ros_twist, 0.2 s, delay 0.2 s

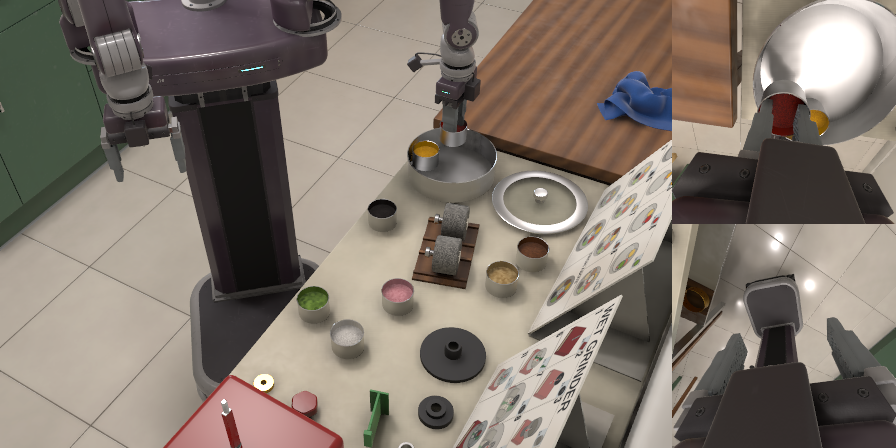R 327 -123 256, 0 0 -100, 0 -100 0, 94. L 119 471 91, 0 0 -100, 75 -66 0, 27. Camera 1374 61 1070, -72 8 -69, 17 98 -5

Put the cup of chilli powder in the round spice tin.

right_twist: {linear: {x: 0.000, y: 0.000, z: 0.000}, angular: {x: 0.00, y: 0.00, z: 0.00}}
right_gripper: {position: 0.094}
left_twist: {linear: {x: -0.017, y: -0.009, z: -0.080}, angular: {x: 0.00, y: 0.00, z: 0.00}}
left_gripper: {position: 0.029}
